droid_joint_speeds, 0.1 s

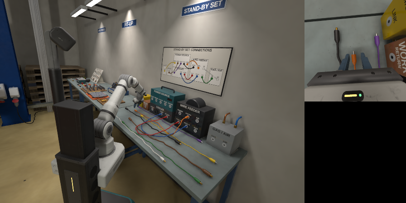R joints 5 45 76 30 47 -76, 771 17 60, 30 34 -89, 79 -62 3, 35. Torso joints 439. Base. Camera -637 -457 616, 93 19 -31, 23 -97 7

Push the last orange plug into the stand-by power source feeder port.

[0.04, 0.02, 0.15, 0.22, -0.11, -0.33, 0.69, 0.000, 0.000, 0.000, 0.00]
